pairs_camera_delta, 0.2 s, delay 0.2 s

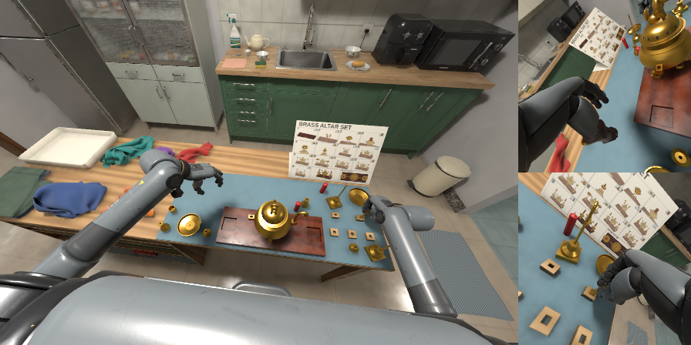R 460 171 735, 1 61 79, 11 -79 60, 1, tips 16 37 124, 24 55 125, 6 55 124, -13 41 63. L -186 56 658, -1 60 80, -79 49 -38, 52, tips 17 -12 123, 27 -81 125, 6 -81 125, -13 -40 66. Base. Camera 772, 0 -60 -80

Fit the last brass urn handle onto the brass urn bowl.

R: position x=+1 y=-15 z=-20 rotation rx=-0.1 ry=-0.2 rz=+0.3 grip=-1 thumb thumb_x=+3 thumb_y=+23 thumb_z=-10 index index_x=-1 index_y=-13 index_z=-6 middle middle_x=+0 middle_y=-8 middle_z=-5 ring ring_x=+0 ring_y=+0 ring_z=-4 | L: position x=+0 y=+0 z=+0 grip=+1 thumb thumb_x=+0 thumb_y=+0 thumb_z=+0 index index_x=+0 index_y=+0 index_z=+0 middle middle_x=+0 middle_y=+0 middle_z=+0 ring ring_x=+0 ring_y=+0 ring_z=-1
